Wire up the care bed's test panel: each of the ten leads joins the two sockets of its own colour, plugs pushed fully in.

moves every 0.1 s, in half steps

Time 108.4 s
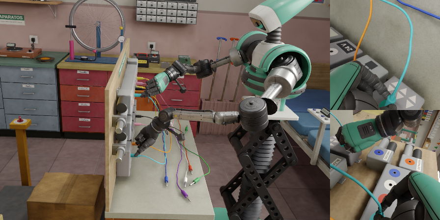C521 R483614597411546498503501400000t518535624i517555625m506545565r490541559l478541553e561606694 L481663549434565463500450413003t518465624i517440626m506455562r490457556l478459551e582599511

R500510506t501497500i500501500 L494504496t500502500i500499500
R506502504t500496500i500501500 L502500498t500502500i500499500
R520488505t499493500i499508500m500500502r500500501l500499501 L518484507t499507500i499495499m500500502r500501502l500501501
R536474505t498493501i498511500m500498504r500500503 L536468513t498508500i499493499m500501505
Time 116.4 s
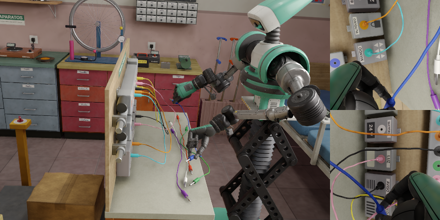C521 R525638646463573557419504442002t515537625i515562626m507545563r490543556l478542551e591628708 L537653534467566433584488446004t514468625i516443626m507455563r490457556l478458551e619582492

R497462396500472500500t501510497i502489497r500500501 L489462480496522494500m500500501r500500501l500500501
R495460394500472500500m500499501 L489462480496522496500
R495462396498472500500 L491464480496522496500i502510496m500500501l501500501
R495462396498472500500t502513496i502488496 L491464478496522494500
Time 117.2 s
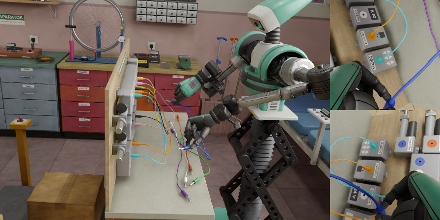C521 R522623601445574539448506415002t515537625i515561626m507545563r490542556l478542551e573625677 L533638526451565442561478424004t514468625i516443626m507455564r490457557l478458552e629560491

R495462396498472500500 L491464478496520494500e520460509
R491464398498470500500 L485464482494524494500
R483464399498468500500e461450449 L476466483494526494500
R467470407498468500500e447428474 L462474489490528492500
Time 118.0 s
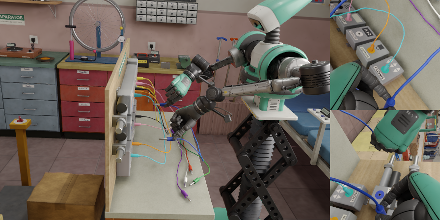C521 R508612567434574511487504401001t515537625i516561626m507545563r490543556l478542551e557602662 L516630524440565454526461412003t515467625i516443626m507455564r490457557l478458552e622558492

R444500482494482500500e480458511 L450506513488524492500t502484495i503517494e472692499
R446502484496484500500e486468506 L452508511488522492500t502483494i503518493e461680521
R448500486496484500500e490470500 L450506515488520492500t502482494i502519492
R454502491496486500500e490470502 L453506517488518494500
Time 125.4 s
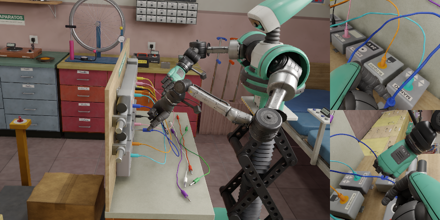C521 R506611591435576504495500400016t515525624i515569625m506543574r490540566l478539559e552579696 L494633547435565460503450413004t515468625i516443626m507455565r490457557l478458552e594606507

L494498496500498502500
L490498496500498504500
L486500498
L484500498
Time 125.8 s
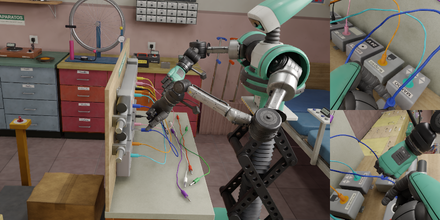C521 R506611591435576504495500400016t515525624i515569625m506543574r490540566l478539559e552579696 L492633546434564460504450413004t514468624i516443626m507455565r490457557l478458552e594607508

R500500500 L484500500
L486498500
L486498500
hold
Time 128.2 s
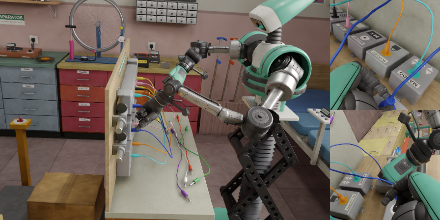C521 R507610591435576504495500400016t515525624i515569625m506543574r490540566l478539559e552580696 L482633545431563463503452412001t514464624i516442626m507455563r490457556l478458551e587607513

L478502501i508540477
L486502502t506468485i507536480m500500501r500500501l500500501
L496502502t503485494i503517492m500499504r500501504l500500503
L502502504t502504500i500496498m500501508r500503505l501502506
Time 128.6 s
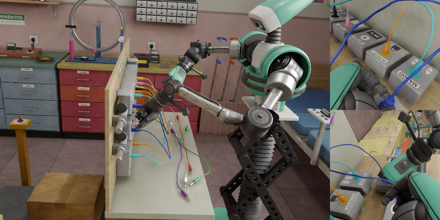C521 R506610591435576504495500400016t515525624i515569625m506543574r490540566l478539559e552580696 L482633545432563463503452412001t513464624i517442626m507455564r490458557l478458552e587607513

R496504506500502500500 L506500504t502510501i499490499m500501509r500501505l501502507
R507510520500508500500 L514494508t502512501i498489499m499501507
R519520539498512502500 L522486513i498492500m499500502r500500502l501501504
R527528549498516502500 L528478515t500503500i499498500m500500502r500500502l500501503
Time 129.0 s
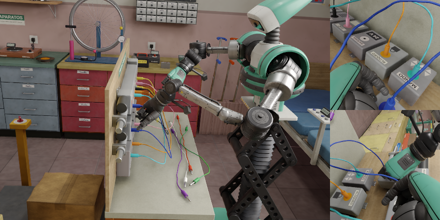C521 R507613595435576506490500401016t515525624i515569625m506543574r490540566l478539559e553581699 L484632546434564461504451413017t515475625i516431625m506456573r490459563l479461559e588607512

R526532555498518502500 L532474515m500500501r500500502
R526534555498520500500 L532474513498496500500t500499500r500500502
R524536557498520500500 L534476509500492500500r500500502
R522544567500524500500e529520545 L544472507502482504500l500500499
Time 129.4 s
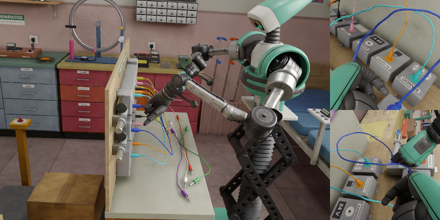C521 R513620607436575514477498403016t515525624i515569625m506543574r490540566l478539559e558586707 L491627548435563459507450414017t515475624i515431625m506456574r490459565l479462561e591606509

R524554579500528500500e535522549 L554466508504472506500
R526558585500530502500e541526549 L560460508504466508500
R525560587500532502500e543528547 L562462508504464508500
R523558587502532500500 L560464506504464508500
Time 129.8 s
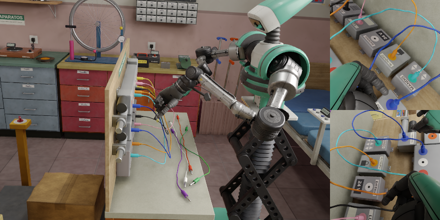C521 R518632624439575526457497410016t515525624i515569625m506543574r490540566l478539559e566591718 L503619549442561446528454416016t515475624i515431625m506456574r490459566l478462560e596604505

R524560583502530500500 L556472504504462508500
R522556573502528500500 L550484495504462508500
R524554565502528500500 L544498491506462508500
R524550557502528500500 L538512487506464508500
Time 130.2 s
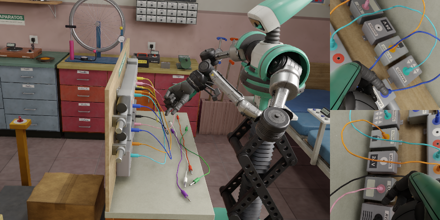C521 R523644641446575539439497421016t515525624i515569625m506543574r490540566l478539559e575596725 L515616548454560435552459425016t515475624i515431625m506456574r490459566l478462560e600604504

R525548551502526500500 L535524481506464508500
R525546545502524500500 L531536477506464508500
R523542539502522500500e514512504 L527544475506462510500
R523542535502522498500 L523550473506462510500
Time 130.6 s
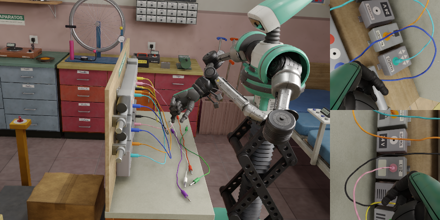C521 R528653651453574548426498432016t515525624i515569625m506543574r490540566l478539559e580600727 L522622543469561427573466440016t515475624i515431625m506456574r490459566l478462560e605606503

R523540533502522498500 L521556471506464508500
R525540531502520498500 L519560469506464508500
R525540529502520500500 L519560467506464510500
R523540529502522500500 L519560467506464510500
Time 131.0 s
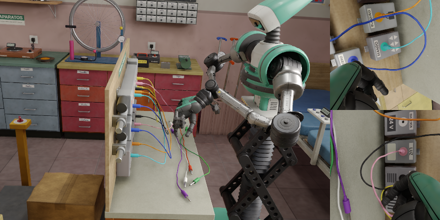C521 R533662658462574555417499444016t515525624i515569625m506543574r490540566l478539559e582603726 L526635537484563424588474460016t515475624i515431625m506456574r490459566l478462560e611609503

R523538527502522498500 L519560469506464510500
R519538525502520498500 L517562470506464510500
R515536522502518500500 L515562470506464510500
R509534520502518500500 L515562470506464510500
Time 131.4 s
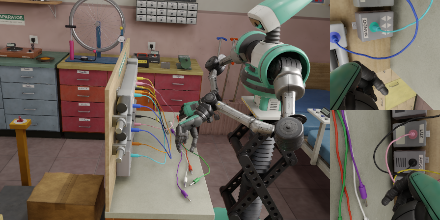C521 R538670663471573561410500457016t515525624i515569625m506543574r490540566l478539559e584608725 L530647530500566425597482484016t515475624i515431625m506456574r490459566l478462560e616613505

R504532516500518498500e494514488 L513562472506464510500
R494528510500516500500 L511564474506464510500
R484524502500514500500 L507566478506464510500
R470520493500514500500 L505566480506464510500
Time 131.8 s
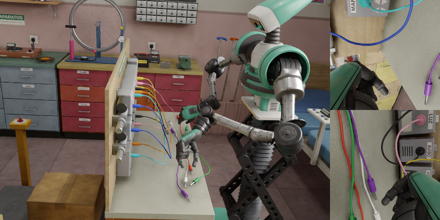C521 R537676665478574564405500468016t515525624i515569625m506543574r490540566l478539559e583611722 L533661525514570430599489509016t515475624i515431625m506456574r490459566l478462560e618620510

R460518487502512500500 L502568484506466512500
R453514481500510500500 L498566486506466512500
R453510479500508500500 L496562488506468512500
R460506483500506500500 L496550490504474508500
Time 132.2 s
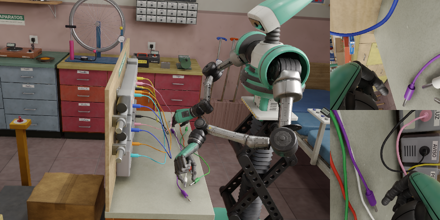C521 R528679662484573566403501476016t515525624i515569625m506543574r490540566l478539559e579614715 L533675522525574438594496533016t515475624i515431625m506456574r490459566l478462560e618627517

R472504487 L500534494502482506500
R486502494500502502500 L500516498
hold
hold
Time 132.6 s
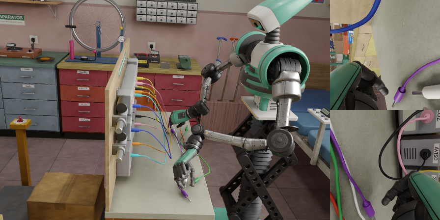C521 R525680661485573567402500478016t515525624i515569625m506543574r490540566l478539559e577616712 L533680522528576441591498541016t515475624i515431625m506456574r490459566l478462560e617629520

L500498500502500500500
hold
L500500500500500500500
hold
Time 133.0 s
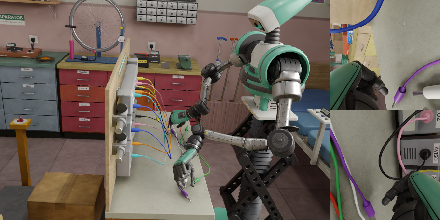C521 R525680661485573567403500478016t515525624i515569625m506543574r490540566l478539559e577616712 L533680522528576441591498541016t515475624i515431625m506456574r490459566l478462560e617629520

hold
R494514498500502500500 L488514498496500500500
R488530494500506500500t500503500i500498500e493508480 L476530493492500500500t500497500i500502500
R490536494t500505500i500495500 L478538495492500500500t500495500i500504500
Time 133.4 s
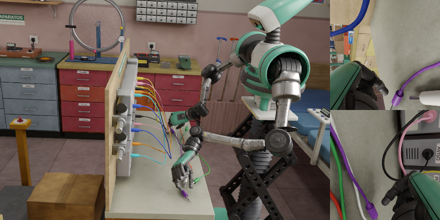C521 R524683660486573567402500480015t515526624i515568625m506543574r490540566l478539559e577617710 L531683521528574439591499541016t515475624i515431625m506456574r490459566l478462560e615630522

R494532498t500505500 L490534498t500495500i500504500
R500520500t500505500i500495500 L498520500t500495500i500504500
R502506500498500500500t500504500i500495500 Lt500496500i500505500
Rt502505500i501495500 Lt500495500i500505500
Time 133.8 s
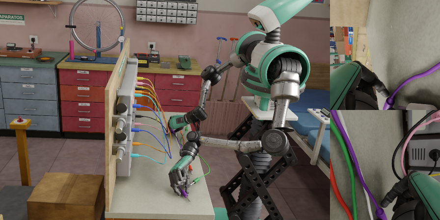C521 R523687660487573567402500480009t513530625i515564626m506543574r490540566l478539559e577618708 L530687521528573438591500541008t515469625i515436625m506456574r490459566l478462560e613631524

Rt502506500i501493500 L500500500t500495500i500505500
Rt502506500i501493500 Lt500495500i500505500
R500502502t502507499i501492499 L500498500t500499499i500502499
Rt502503499i501490499 Lt501495498i501506498m500500499r500500499l501499499
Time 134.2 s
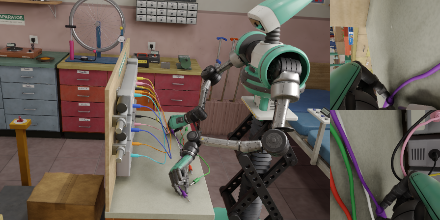C521 R523686659486573567402500480004t513533625i515561627m506543574r490540566l478539559e577618708 L530687521528573438591500541003t514466625i515439626m506456574r490459566l478462560e613631524

Rt502506498i501491497 Lt502490497i502509497m500500497r500500497l501500497
Rt502511497i502487496m500500498r500500498l501500498 Lt501493498i501506498l501500497
Rt503517496i503483494m500500497r500500497 Lt500494499i500504499m500500497r500500497
Rm500500497l501500497 Lt500495499m500500497r500500497l500500497
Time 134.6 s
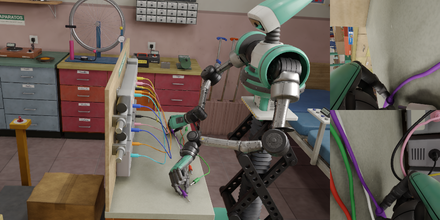C521 R523686660486573567402500480002t513534625i516559627m506543573r490540565l479539558e577618708 L530687521528573438591500541003t515466624i516440625m506456571r490459563l479461557e614631524

Rm500500497r500500497 Lm500500497
Rm500500497r500500497l500500498 Lm500500497r499499498l500499498
Rt503518494i503481493m500500497r500500497l500500498 L498498500t501494498i501506498m500500497r499499498
R500500502t503520493i503479492m500500497r500500497l500500498 L498496500t501493498i501507498l500499499
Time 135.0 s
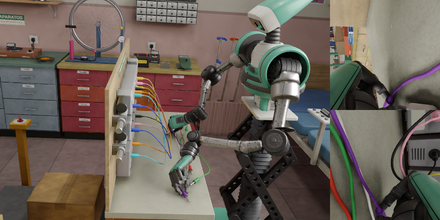C521 R523686660486573567402500480002t513535625i515559627m506543569r490540561l479539555e577618708 L530687521528573438591500541003t515465625i515440626m506456568r490459560l479460555e613631524

R504496498i504479492m500500497r500500497l500501498 L500490500t501492498i501508498m500500498r500499498l500499498
R517490482m500500497l500501498 L502482502m500500498
R531484461t503517494i503481493m500500497r500501497l500501498 L504476502r500499498
R542478445t503512496i501486495m500500497l500501498 L506468502
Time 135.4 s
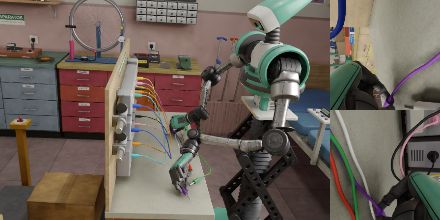C521 R526685656487574566402500480001t513535625i517559627m506544565r491540558l479540553e577619706 L530684521528573438591500541002t515465625i515440626m506456565r490458558l478459553e614631523

R541470449502498500500t503511497i501488496m500501498 L506458506500502500500
R531454477504492496500i502488496r499502500e490490500 L507450526500510502500
R516438510504484494500m500501500 L509444550500520502500
R497426546506478492500i501487496 L510440572500528502500
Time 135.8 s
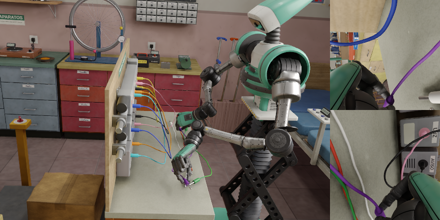C521 R532676650484573567403502475003t514533625i516558626m506545564r490542557l478541551e575617706 L531674526522574436594501534002t515465625i515440626m506456565r490458558l478459553e616629520

R488422568508474488500t502515496i502486496r500501499 L512440582498532504500t501491497i502509497m500500499l500499499
R482418576508472488500t502517495i503484495m500500499 L509440588498534504500t501489496i502511496m500500498r500499499e498494494
R480418573508470490500t501512496i502488496 L507440590500534504500t501488496i502512496l500499499e490496498
R480420565508472490500m500500501 L503438592500536502500t501486495i502514495
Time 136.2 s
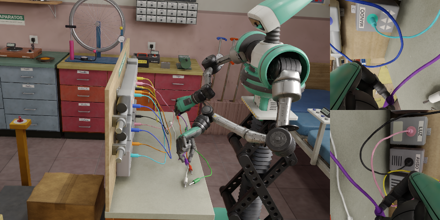C521 R529659665476570567411511456003t514534625i516558627m507545563r490543556l478541551e579603724 L533661544504573432599504511002t515465624i516440625m506456564r490457557l478458552e616628519

R480426557508474490500m500500501 L499442594500536500500t501485495i502515495m500499499r500500499
R481430547506474494500 L493442596498536500500t501484494
R479436539504476494500r500500501l500500501 L489446598500536498500t502484495
R479440531504478496500 L485446598500536496500t502489497i502511497l500500499
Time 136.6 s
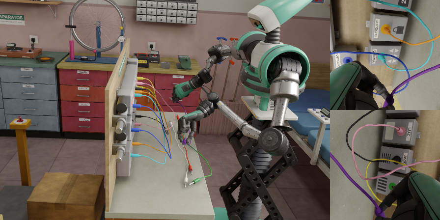C521 R525644675467569565421518441003t514533625i516558627m507545564r490543557l478541551e588590736 L531649563486573433599504485002t515464624i516440626m506455563r490457556l478458551e610630524

R479444527504480496500 L483448598500534496500t501491498i501510497
R481446523504480496500t502514497i502487496 L481448597498534498500t501493498i501509497
R479446523502480496500t502512497i502488496 L481450597498534496500i501508498l501500500e441502546
R479446523502480498500 L481450595500536496500t501492497m500501501l501500501
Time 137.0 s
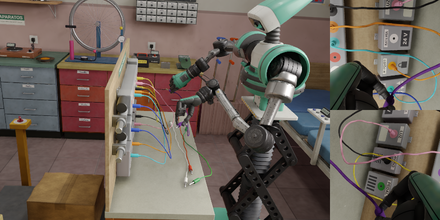C521 R520633680459568561432522430003t514534625i516558627m507545564r490543557l478541552e594582741 L527638584472572437592501461003t515465625i516440626m506455563r490457556l478458551e599632534

R481446525504480498500 L481448595500536496500t501490497i502510497
R481446525504478496500 L481448597500536496500t501489497i502512496
R479446525502478496500 L481448597500534498500t501491497i502511496m500499499
R479446523502480498500t501513496 L481448595500534498500t501489497i502512496
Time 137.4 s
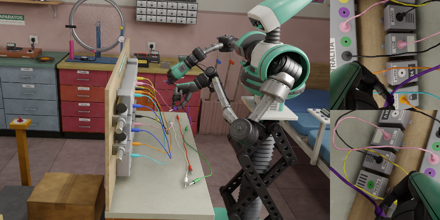C521 R516622685452568556444525421003t514533625i516558627m507545564r490543557l478541552e601576744 L523628604459573445579499439002t515465624i516440626m506455563r490457556l478458551e587631546

R479446523504480498500t501515496i502486496r500500499l501500499 L481450595500536496500t501487496i502513496
R479446523504480496500t501513496i502488496m500500499 L479448595500536496500t501488496i501511496
R479446523504480496500i502487496 L479448595500536496500t501487496i501513496
R477448523504478496500t502512497i502488496 L477450595500536498500t501485495i502514495e445454544
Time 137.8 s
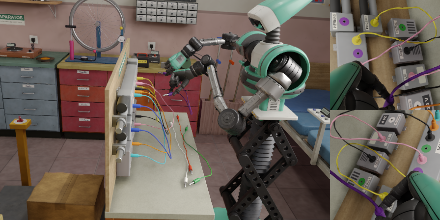C521 R512610689446567550456528415003t514533625i516558627m507545563r490543557l479541551e605572746 L518617625448574456561496421002t515465624i516440626m507454562r490457556l478458551e577626560

R473452519502478496500m500500501l500500501 L473454593502536498500t502484495i503516494e433434522
R468460511502476496500t502513496i502487496 L464462583502538498500e442434512
R462472501504472496500i502489496 L456474573502538498500e463452517
R454484489504470496500 L444488560504540498500
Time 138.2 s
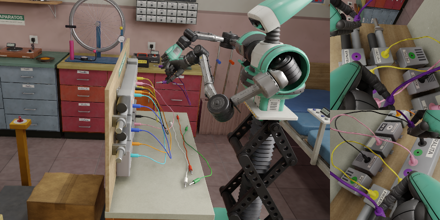C521 R505602692440568541473531409003t514534625i516558627m507545564r490543557l478541552e603571745 L511609644439574471538495408002t515465624i516441626m507454562r490457556l478458551e566613565

R451498479504468496500t501512497i502488496 L437502550506540498500
R445510470504468496500e441504478 L429514538508540500500
R445516466502470496500t501513496i502486495 L427520528508536500500
R455514471502476496500t501512497i501488497m500500499 L440520516506528500500
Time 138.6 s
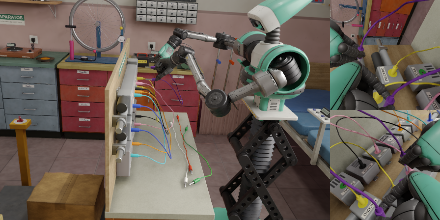C521 R494603686434569529495534406003t514534625i516558627m507545564r490543557l478541552e591573741 L497611654435575491511498401002t515465624i516441626m507454562r490457556l478458551e563609567

R471510479502482496500t502514496i502486496l500500499 L458512511504520500500
R486504492t501512497i502488496 L480508503
Rl501500500 Lt502486495i502513495
Rm500500501 L502500498502500502500t501491497i501508497l500500499
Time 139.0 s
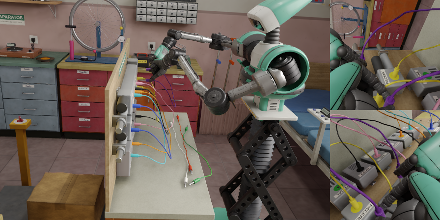C521 R490605683433570524503535406003t514533626i516558627m507545564r490543557l478541551e587573739 L492613656434575498502500400002t515465624i516441626m507454562r490457556l478458551e562608567

Lt501493498i500507498m500501501l501500500
hold
Lr500500501
Lm500500501l500500501
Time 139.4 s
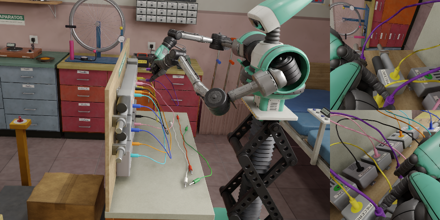C521 R490605683433570524503535406003t514533626i516558626m507545564r490543557l479541552e587573739 L492613656434575499502500400002t515465624i515440626m507456563r490457556l479458551e562608567

L500500500
L500500500
hold
hold
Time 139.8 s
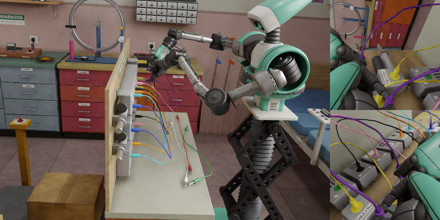C521 R490605683433570524503535406003t514533626i516558626m507545564r490543557l479541552e587573739 L492613656434575499502500400002t515465624i515440626m507455564r490457557l478458552e562608567

hold
hold
R498498500500502502500 L498500496500500498500
R496498498500504504500 L494502492500500496500
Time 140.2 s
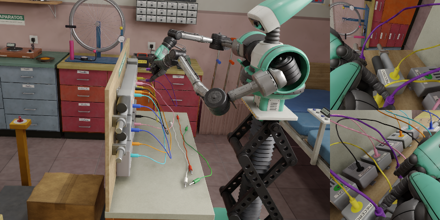C521 R490605683433570524502535406003t514533626i516558626m507545564r490543557l479541552e587573739 L492613656434575499502500400002t515465624i515440626m507455564r490457557l478458552e562608567

R494498498500504504500 L490502492
R494498498500504504500 L488502494500498498500
R490498500500504504500 L488500496
R486500500 L488498498
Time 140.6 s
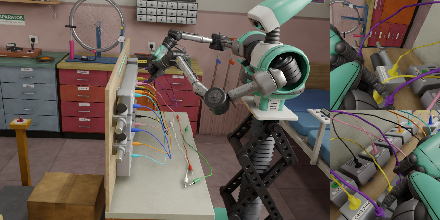C521 R488604683432568526498535406003t514533626i516558626m507545564r490543557l479541552e586574738 L489614654435576498503500400002t515465624i515440626m507455564r490457557l478458552e562608567

R484500500 L486498500
R484498500 L486500500
R486498500 L486500500
R486498498 L490500500
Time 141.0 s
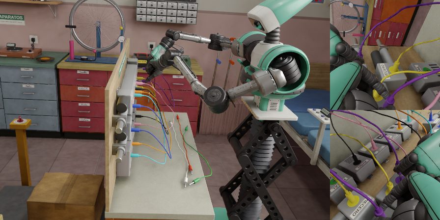C521 R485604683432568527498535406003t514533626i516558626m507545564r490543557l479541552e584574737 L486614654435576498503500400002t515465624i515440626m507455564r490457557l478458552e561606568

L494498500
hold
hold
hold
R500500500
